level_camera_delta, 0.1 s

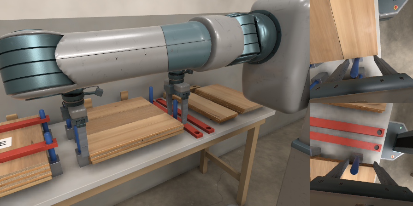R 88 436 864, 3 100 1, 51 0 -86, 96. L -276 437 648, -2 100 -1, 51 0 -86, 97. Base. Camera 524, -1 39 92, 100 2 0

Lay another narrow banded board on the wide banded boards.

R498498499499500502499 L504499503502501498499 B500500500
